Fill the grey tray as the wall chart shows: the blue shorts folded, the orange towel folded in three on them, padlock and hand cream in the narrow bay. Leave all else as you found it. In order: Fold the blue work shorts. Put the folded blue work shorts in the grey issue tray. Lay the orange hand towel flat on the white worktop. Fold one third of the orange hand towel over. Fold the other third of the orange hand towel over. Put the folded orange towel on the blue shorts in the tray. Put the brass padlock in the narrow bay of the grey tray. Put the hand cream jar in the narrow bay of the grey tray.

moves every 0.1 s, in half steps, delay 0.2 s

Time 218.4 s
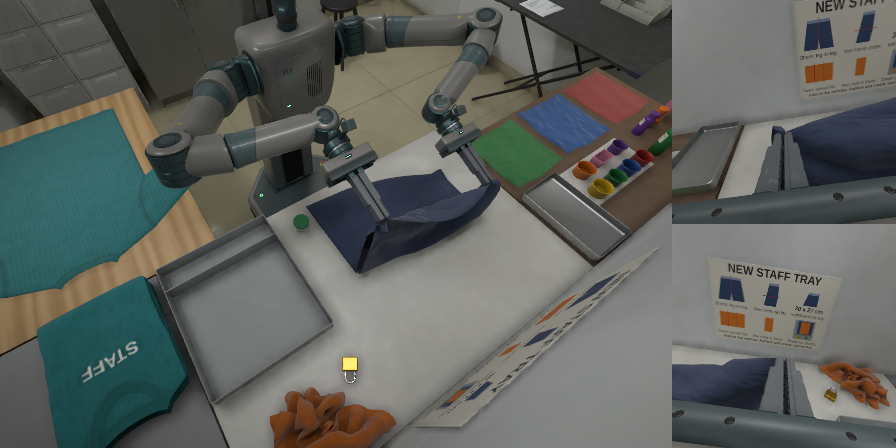C559 R534659351553531421417500445003e419636376 L617686400552531421416500445003e624644524

R501498496 L501498498 B498500500
R502498493 L505498495 B496500500
R504496491 L506496490 B493500500
R508496490 L507494488 B492500500
R510496485 L510496483 B490500500
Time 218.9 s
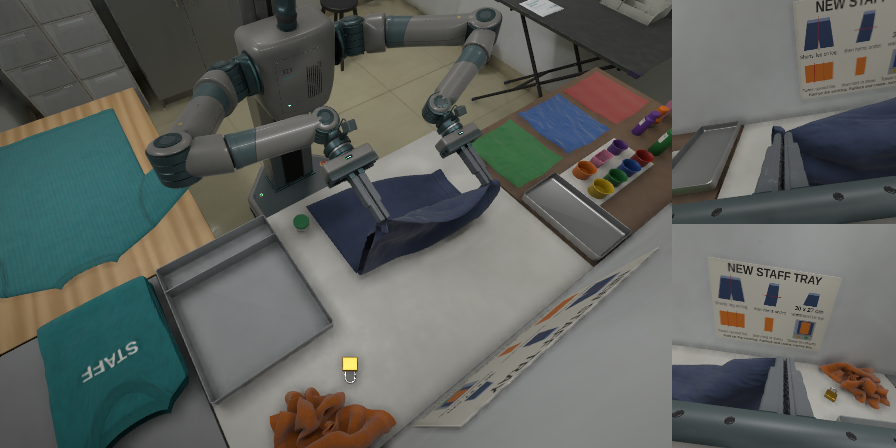C559 R534659351553531421417500445003e419637376 L617686400552531421416500445003e623644525

R513498480 L513498480e495498483 B489500500
R516498475e513500501 L516498477e495498481 B487500500
R518496474 L518496474e494498479 B486500500
R517496472 L520496474e494500479 B484500500
R519496472 L519498472 B484500500
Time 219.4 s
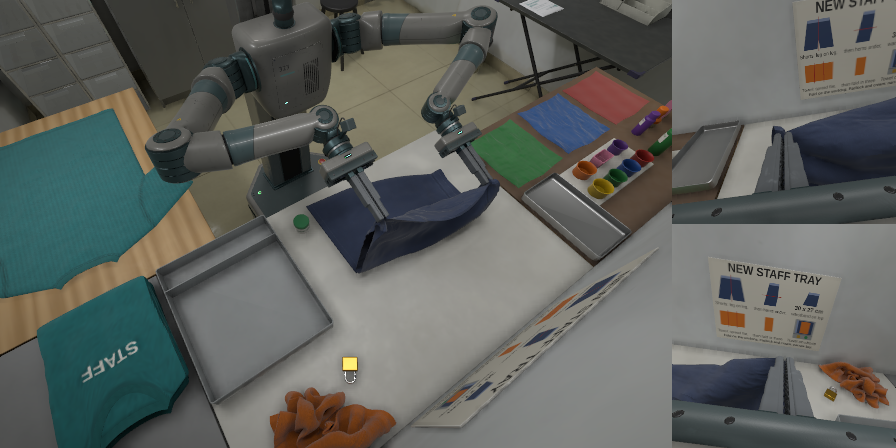C559 R534659352553531421417500445003e417637381 L616686400552531421416500445003e620643527

R519498470 L521498469 B483500500
R520498468 L520498468 B483500499
R522498467 L522498467 B483500499
R520496468 L520496468 B483500500
R520496468 L523496469 B483500500
